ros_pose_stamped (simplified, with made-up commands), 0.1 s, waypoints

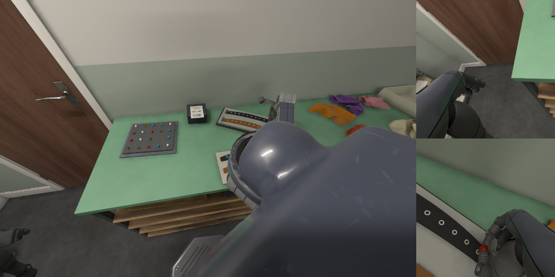R 217 -805 38, 0 0 -100, 32 -95 0, 2, tips 18 33 107, 19 56 109, 6 45 63, -10 42 56, -22 42 51. L 442 219 150, 0 0 -100, -100 0 0, 96, tips 15 12 123, 21 -106 124, 4 -106 125, -13 -107 122, -28 -104 102. Base. Head -50 48. Camera 83 -61 597, 43 -51 -75, -76 -65 0
right_pose: {position: {x: 0.2174, y: -0.8053, z: 0.0378}, orientation: {x: -0.987, y: -0.163, z: 0.002, w: 0.002}}
right_gripper: {position: 0.0023}
right_thumb: {thumb_x: 0.0181, thumb_y: 0.0335, thumb_z: 0.1066}
right_index: {index_x: 0.0195, index_y: 0.0562, index_z: 0.1085}
right_middle: {middle_x: 0.0064, middle_y: 0.0453, middle_z: 0.0627}
right_ring: {ring_x: -0.0100, ring_y: 0.0421, ring_z: 0.0561}
right_little: {little_x: -0.0218, little_y: 0.0417, little_z: 0.0512}
left_pose: {position: {x: 0.4415, y: 0.2191, z: 0.1499}, orientation: {x: 0.707, y: -0.707, z: -0.001, w: 0.000}}
left_gripper: {position: 0.0960}
left_thumb: {thumb_x: 0.0150, thumb_y: 0.0120, thumb_z: 0.1231}
left_index: {index_x: 0.0211, index_y: -0.1057, index_z: 0.1242}
left_middle: {middle_x: 0.0040, middle_y: -0.1062, middle_z: 0.1253}
left_ring: {ring_x: -0.0125, ring_y: -0.1069, ring_z: 0.1215}
left_little: {little_x: -0.0281, little_y: -0.1044, little_z: 0.1022}
base: {forward: 0.0000, left: 0.0000, turn_left: 0.000}
head: {pan: -0.867, tilt: 0.841}

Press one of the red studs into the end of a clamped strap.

right_pose: {position: {x: 0.2175, y: -0.8047, z: 0.0293}, orientation: {x: -0.987, y: -0.163, z: 0.002, w: 0.002}}
right_gripper: {position: 0.0000}
right_thumb: {thumb_x: 0.0184, thumb_y: 0.0384, thumb_z: 0.1033}
right_index: {index_x: 0.0205, index_y: 0.0481, index_z: 0.1034}
right_middle: {middle_x: 0.0065, middle_y: 0.0446, middle_z: 0.0623}
right_ring: {ring_x: -0.0102, ring_y: 0.0424, ring_z: 0.0558}
right_little: {little_x: -0.0212, little_y: 0.0408, little_z: 0.0519}
left_pose: {position: {x: 0.4414, y: 0.2197, z: 0.1498}, orientation: {x: 0.707, y: -0.707, z: 0.000, w: 0.000}}
base: {forward: -0.0002, left: 0.0000, turn_left: 0.000}
head: {pan: -0.865, tilt: 0.841}
